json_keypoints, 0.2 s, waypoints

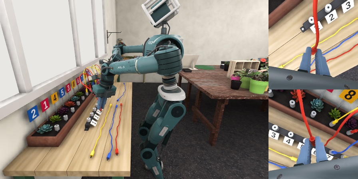R 464 29 177, 60 4 -80, 51 -79 35, 11. L 402 336 135, 27 -5 -96, -73 -67 -16, 11. Base. Camera 241 1014 466, -2 -94 -33, -100 2 1
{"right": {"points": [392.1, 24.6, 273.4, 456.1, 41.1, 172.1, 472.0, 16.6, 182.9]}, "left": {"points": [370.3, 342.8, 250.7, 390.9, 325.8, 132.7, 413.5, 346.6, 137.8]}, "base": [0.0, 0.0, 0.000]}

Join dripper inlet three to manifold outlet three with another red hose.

{"right": {"points": [432.5, 30.4, 237.8, 517.6, 46.3, 154.1, 523.5, 27.7, 159.1]}, "left": {"points": [385.2, 289.0, 229.4, 426.4, 257.1, 120.9, 439.5, 272.6, 123.2]}, "base": [0.0, -0.1, 0.000]}
